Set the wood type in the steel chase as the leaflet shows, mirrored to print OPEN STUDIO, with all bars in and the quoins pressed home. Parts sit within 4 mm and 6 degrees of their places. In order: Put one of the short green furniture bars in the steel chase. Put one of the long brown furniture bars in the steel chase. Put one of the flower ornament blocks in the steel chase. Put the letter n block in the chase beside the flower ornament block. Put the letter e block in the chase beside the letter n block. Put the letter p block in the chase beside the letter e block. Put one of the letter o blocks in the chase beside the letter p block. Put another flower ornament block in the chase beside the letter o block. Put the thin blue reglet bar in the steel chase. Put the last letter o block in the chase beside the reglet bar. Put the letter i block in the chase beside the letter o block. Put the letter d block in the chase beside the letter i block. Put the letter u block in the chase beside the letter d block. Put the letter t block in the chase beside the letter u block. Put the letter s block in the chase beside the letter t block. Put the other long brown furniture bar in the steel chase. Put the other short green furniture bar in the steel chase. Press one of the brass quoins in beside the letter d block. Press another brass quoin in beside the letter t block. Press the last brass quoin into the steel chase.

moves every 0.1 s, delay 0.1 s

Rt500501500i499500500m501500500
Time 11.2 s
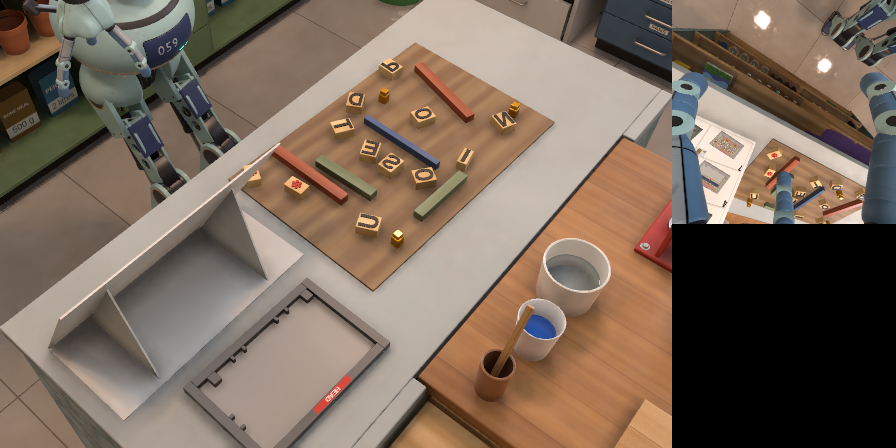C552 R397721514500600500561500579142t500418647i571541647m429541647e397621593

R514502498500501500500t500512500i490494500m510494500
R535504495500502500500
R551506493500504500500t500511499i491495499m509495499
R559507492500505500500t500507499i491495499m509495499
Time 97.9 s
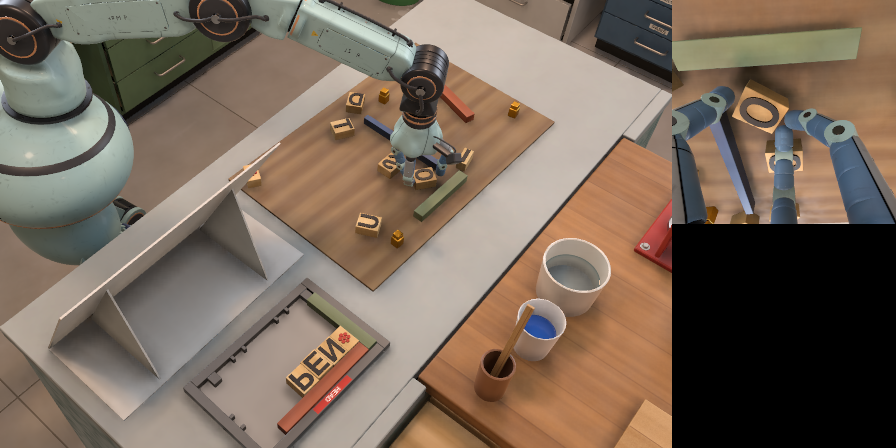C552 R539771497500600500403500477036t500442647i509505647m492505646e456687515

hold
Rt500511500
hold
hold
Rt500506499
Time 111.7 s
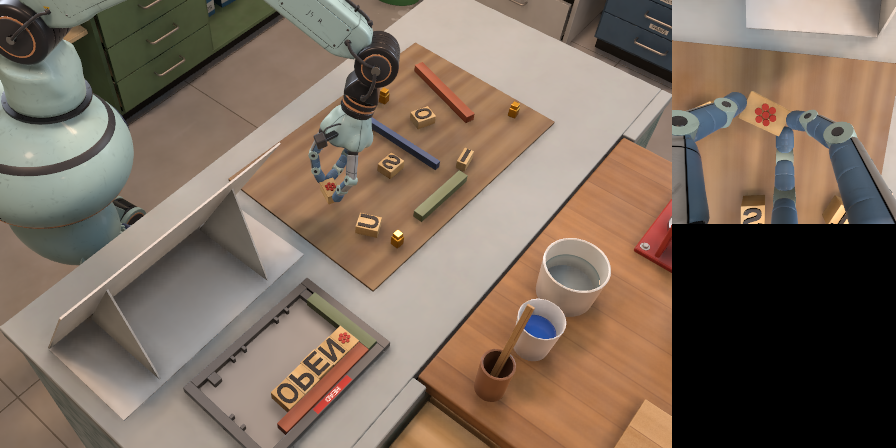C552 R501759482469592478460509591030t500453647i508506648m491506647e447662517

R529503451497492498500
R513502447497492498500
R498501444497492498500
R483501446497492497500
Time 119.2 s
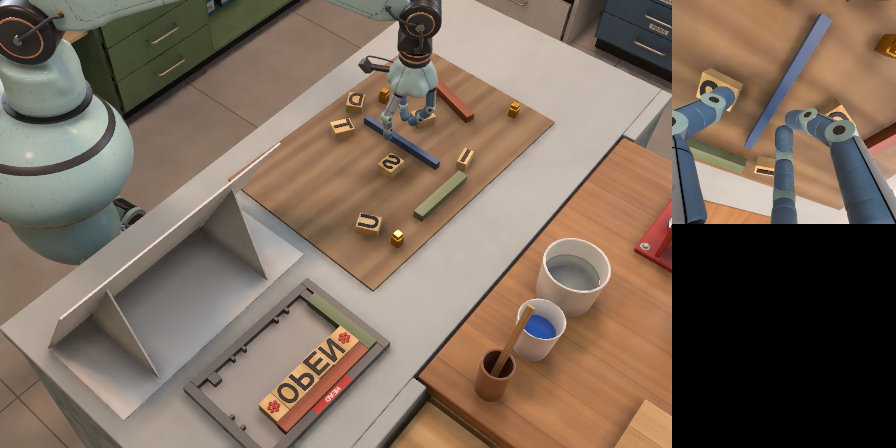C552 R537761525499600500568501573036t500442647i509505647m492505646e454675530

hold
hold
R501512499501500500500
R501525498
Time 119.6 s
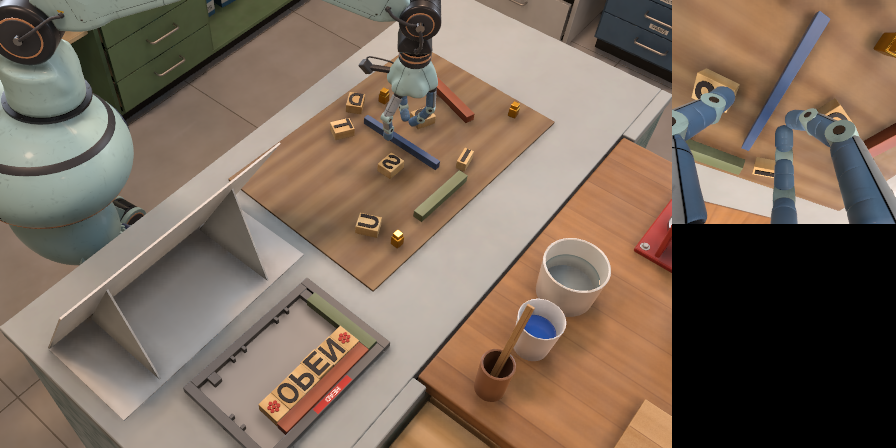C552 R538762526500600500568500573036t500442647i509505647m492505646e454676530

R500527498
R500521500
R500511500
R500504500
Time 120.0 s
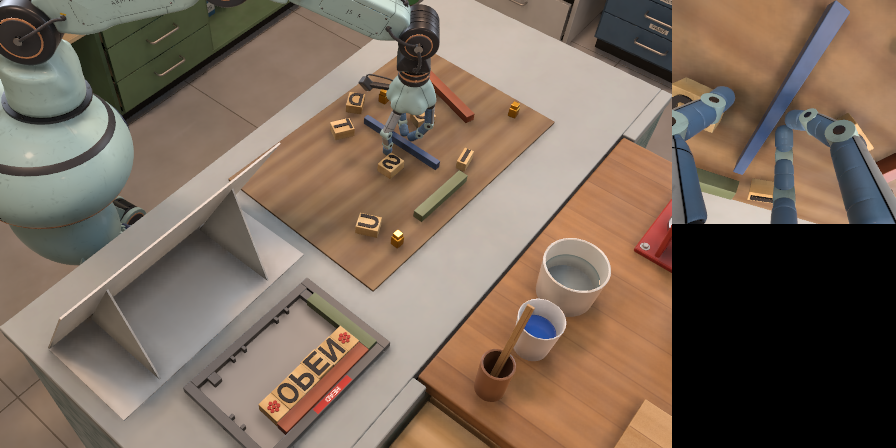C552 R538772525500600500568500573036t500442647i509505647m492505646e456681530

hold
hold
Rt500513500
Rt500523501
Rt500520502
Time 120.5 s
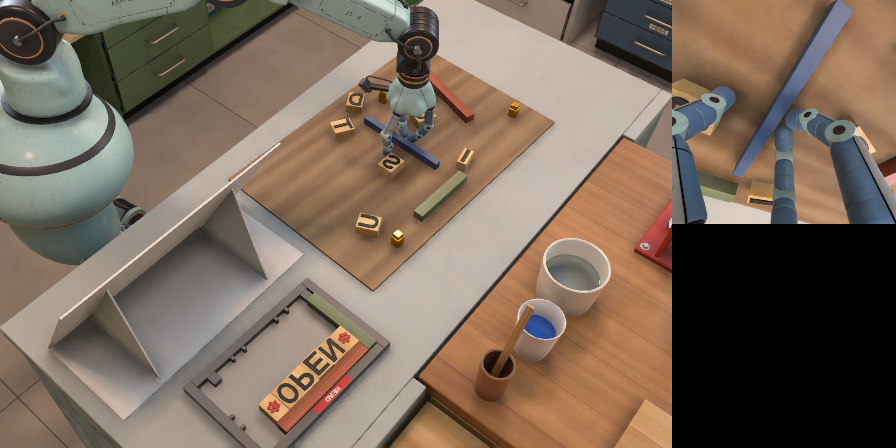C552 R538772525500600500568500573034t500444647i509505647m492505646e456682530

Rt500518501
Rt500519499
Rt500518498
hold
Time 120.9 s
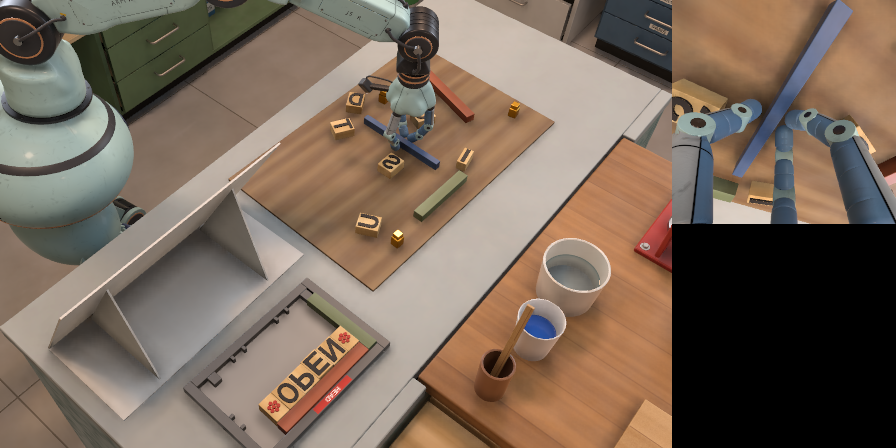C552 R538772525500600500568500573017t500471648i509505647m492505646e456682530

Rt500506499
Rt500508499
Rt500510497i499498499m499498500
Rt500512497i499497499m499496501
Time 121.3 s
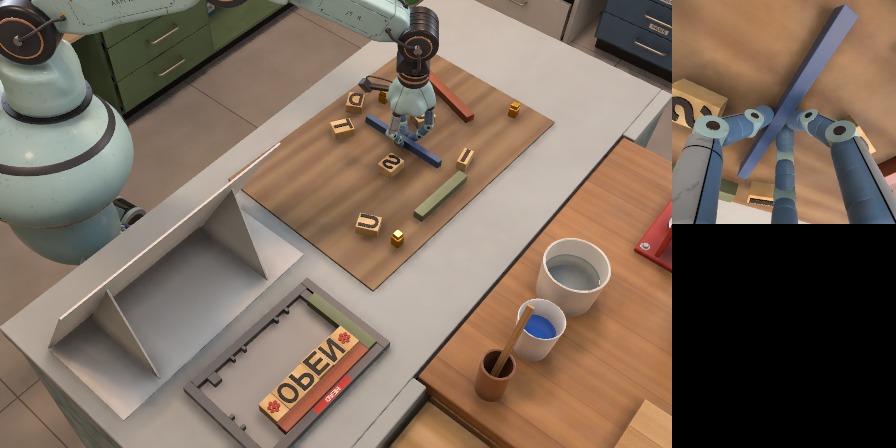C552 R538772525500600500568500573011t500481648i509506647m492506647e456682530

Rt500512495i499495498m498494500
R499497499t500511494i499493498m499492500
R497482492t500511493i499491497m499490498
R493468482500502500500
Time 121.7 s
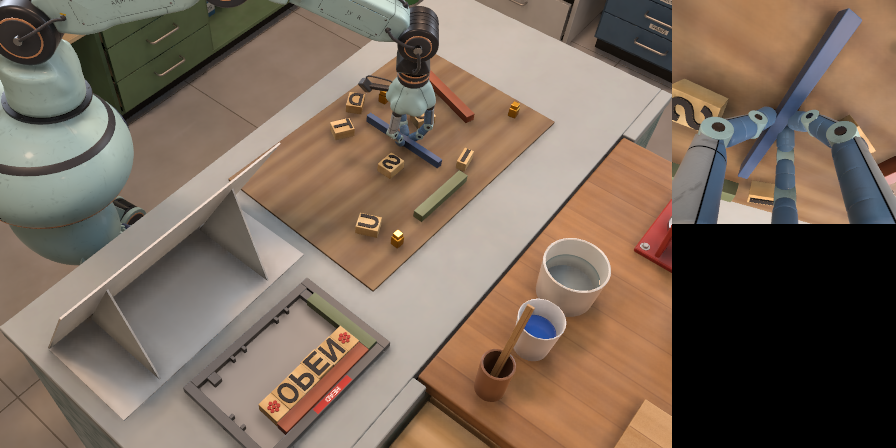C552 R538772525500600500568500573010t500483648i509507647m491507648e456681530

R485470467500507500500
R479482454500512500500
R477491448500515500500
R476495446500518500500
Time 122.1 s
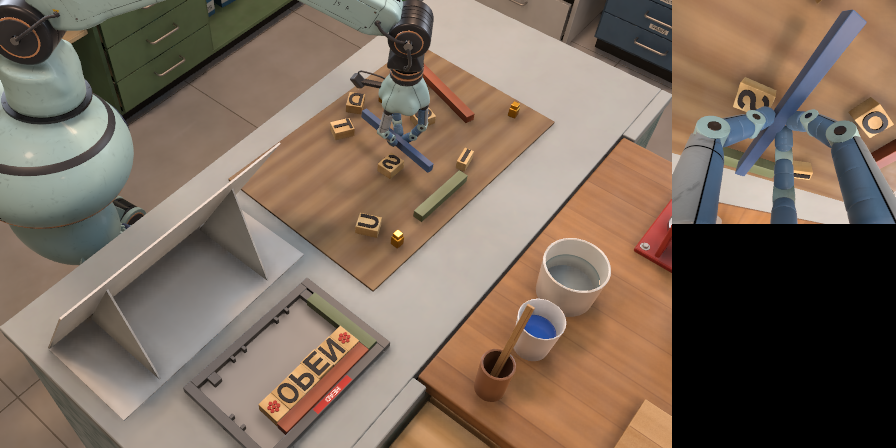C552 R532761511500600500575499566010t500482647i508506646m491505648e451669524

R475498446500520501500
R476499447500521501500
R476499446499522500500
R476500446499523500500
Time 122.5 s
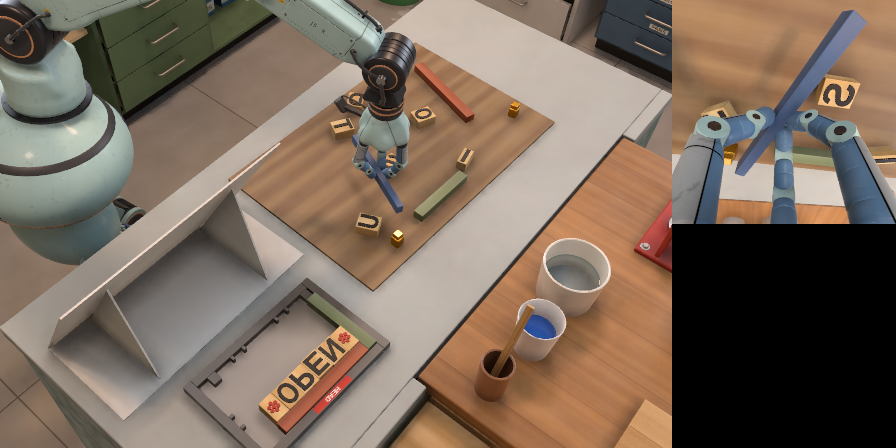C552 R522760488500600501591499541010t500482647i508506646m491505648e446663513

R476500448500523501500
R476500447500524501500
R476500445500525500500
R476500445499525500500
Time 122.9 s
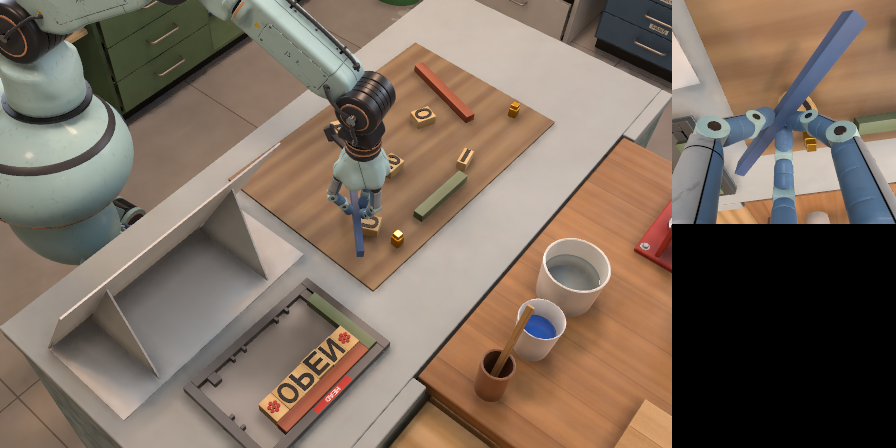C552 R512760464500600501600500507010t500482647i508506646m491505648e442661501

R477500447499523500500
R476501446499523500500
R476501446500522500500
R476501446500521500500
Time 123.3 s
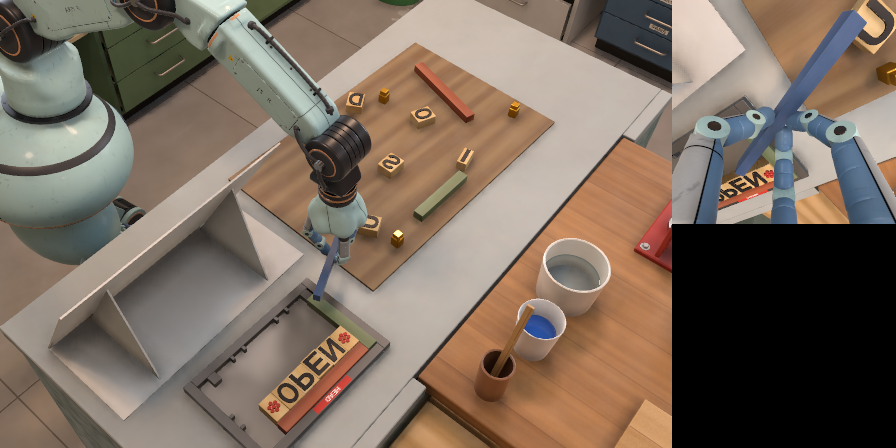C552 R502760440501600500596499471010t500482647i508506646m491505648e437664488

R477501447499519500500
R476502448499518501500
R477504448500515501500
R478507451500512500500
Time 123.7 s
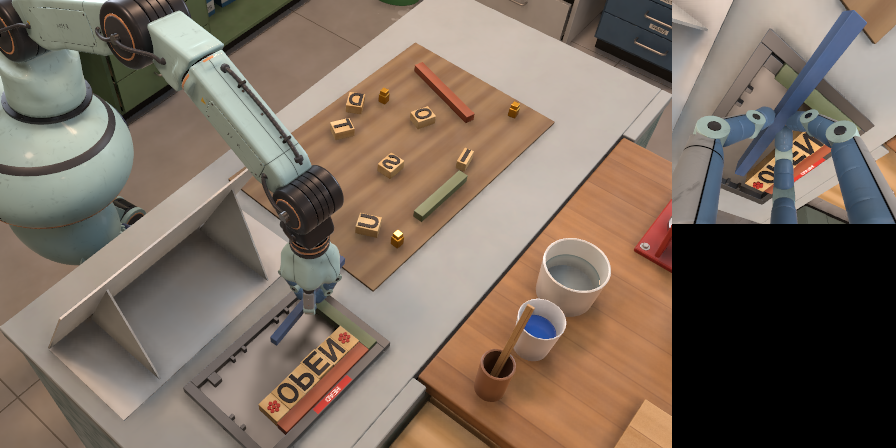C552 R491760416500600500583500444010t500482647i508506646m491505648e433672475

R483513463499508500500
R490516478499504500500
R496511490
R499504497
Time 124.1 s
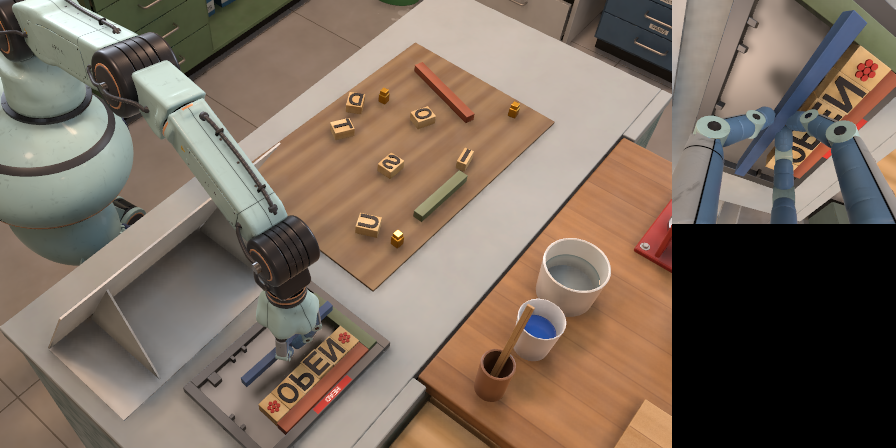C552 R484765400500600501575500433010t500482647i508506646m491505648e429684464

hold
hold
R500506499500497499500
R500512498501494498500
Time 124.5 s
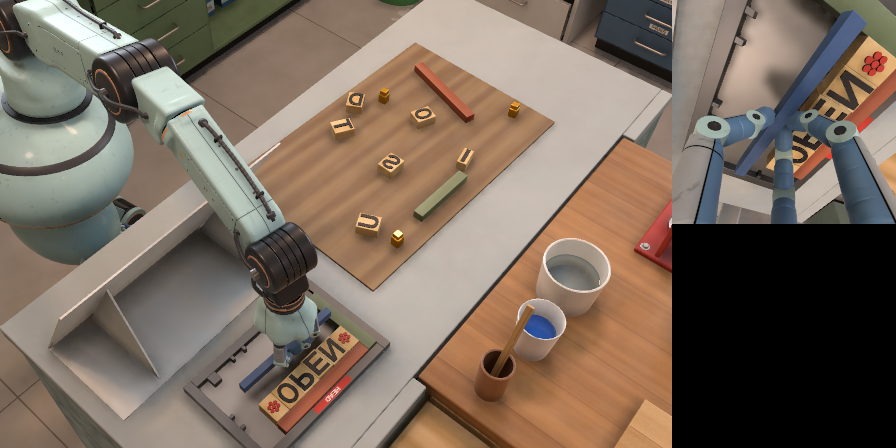C552 R484766399500600500575500434010t500482647i508506646m491505648e429685464

R500515499
R500513500
R501508502
R502504503
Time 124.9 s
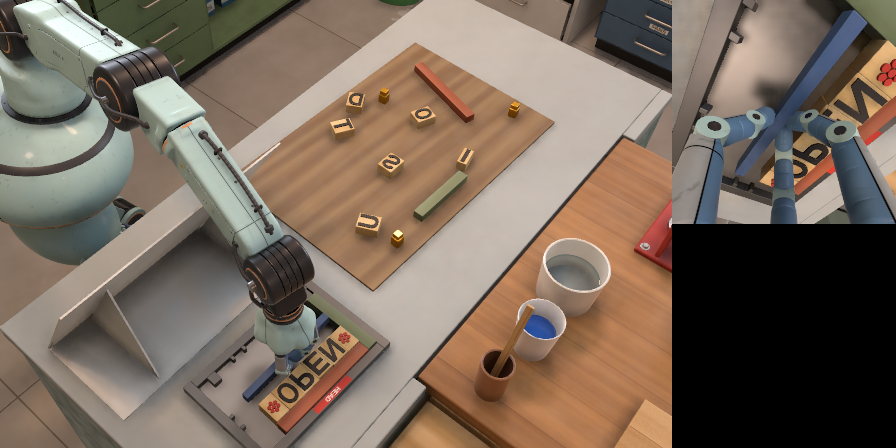C552 R484772399502600501578500437010t500482647i508506646m491505648e429688463

R502502502
R502501501
hold
hold
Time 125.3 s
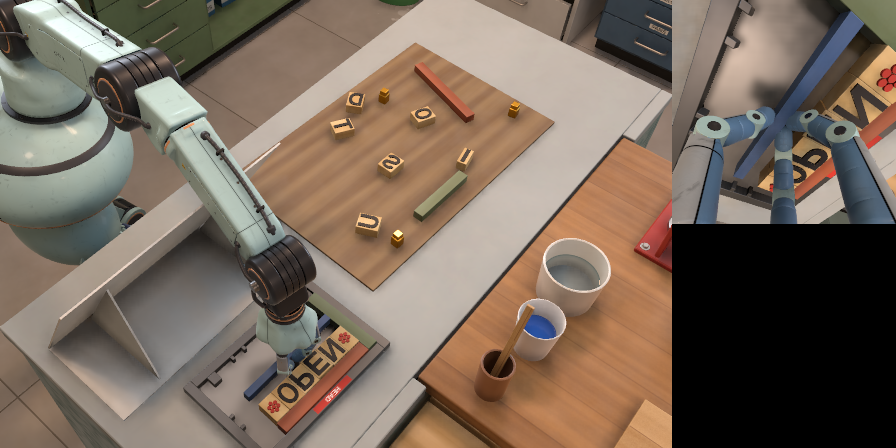C552 R484773399502600501578499437010t500482647i508506646m490505648e429689463

Rt500488500i501499501m502500499
Rt500480502i501498501m503500498
Rt500477502i502498501m504501497
Rt500475501m501501499
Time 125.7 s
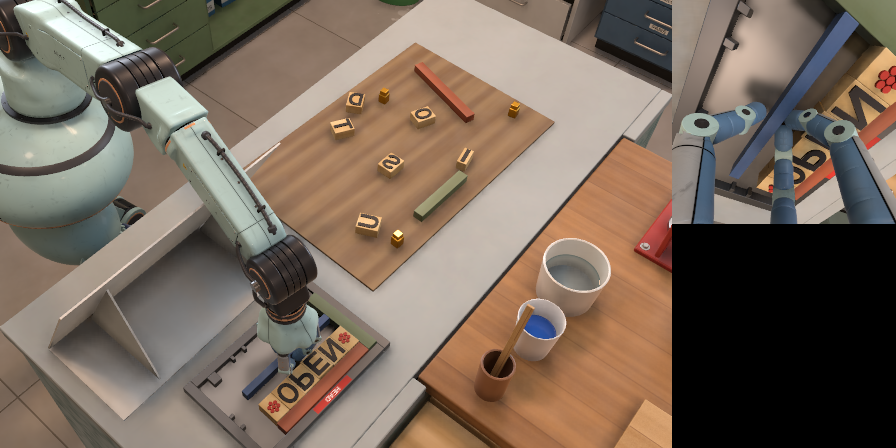C552 R485773400502600501578499437018t500468648i509504647m492505646e429689463

Rt500477499i500501500m499500501
Rt500484498
Rt500493499
Rt500498499m499500500
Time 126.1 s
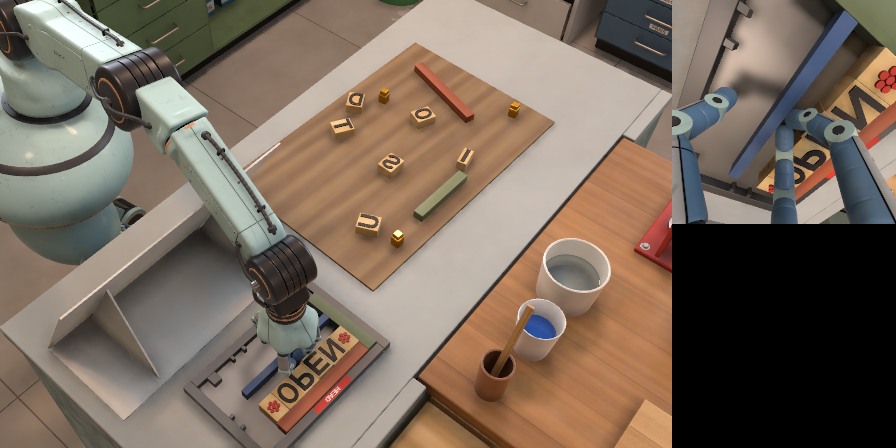C552 R485773400502600501578499437035t500443647i509505647m492505647e429689463

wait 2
R499496502494500495500
R497493504488500490500
R496489507486500487500
R496490506487499486500
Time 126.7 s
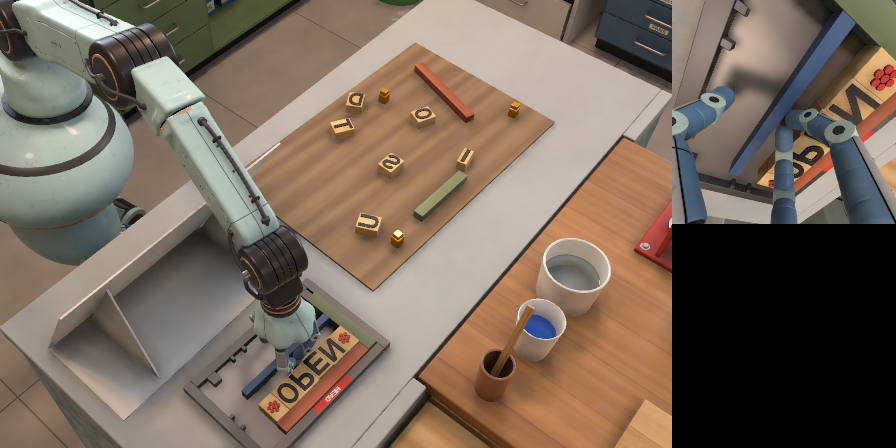C552 R485772400509599493577488438036t500442647i509505647m491505646e428677467

R497491504488499486500
R498492502488500487500
R504495495492501492500
R513499487
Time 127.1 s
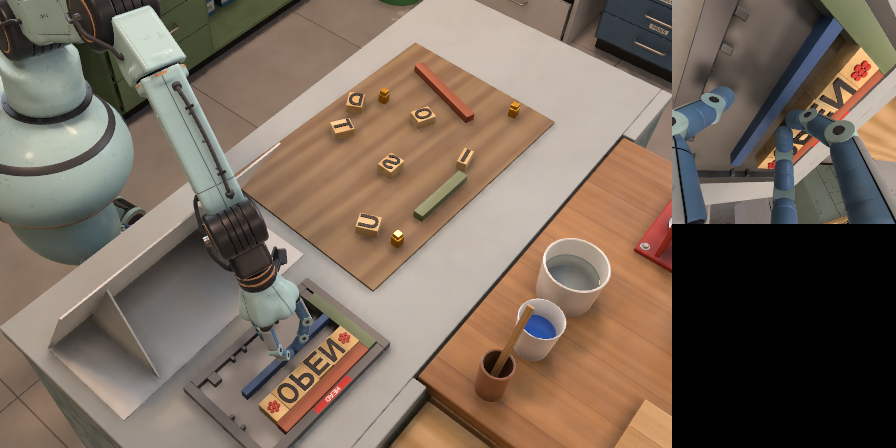C552 R484767401530592474572461443036t500442647i509505647m491505646e424659474

R517501484
R516501485
R513500488
R512500490
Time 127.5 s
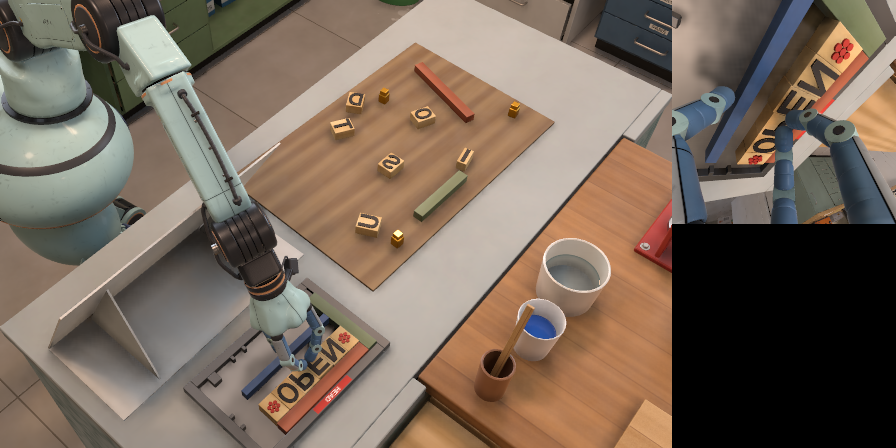C552 R490767395531591472571458443036t500442647i509505647m491505646e425665471

R510500492
R507500494
R503500496
R500500499
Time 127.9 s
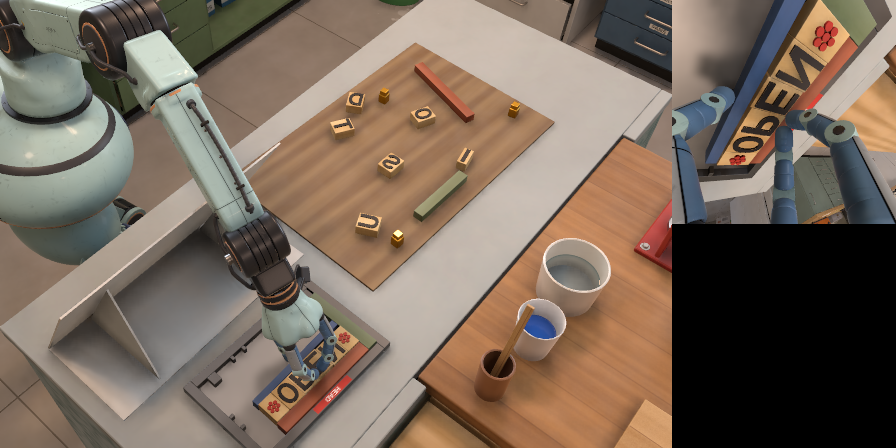C552 R494767392531591472571458443036t500442647i509505647m491505646e427670469

R498500502
R497498503
R498491502
R499484501
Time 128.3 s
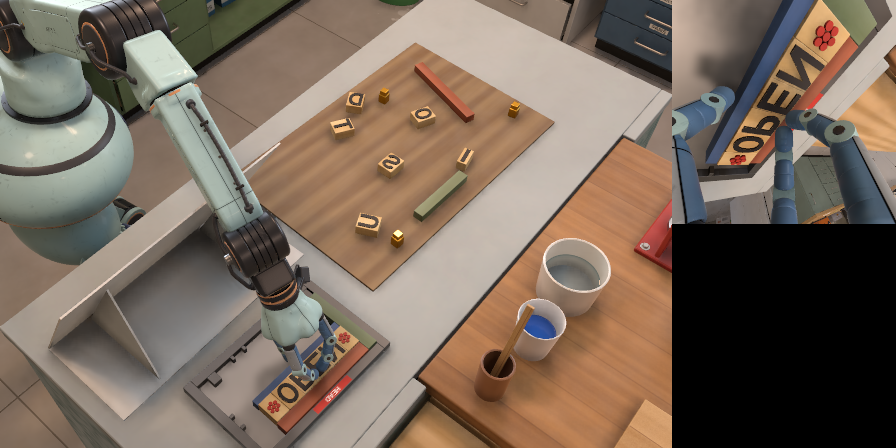C552 R494767392531591472571458444036t500442647i509505647m491505646e427669470

R499488501
hold
hold
hold
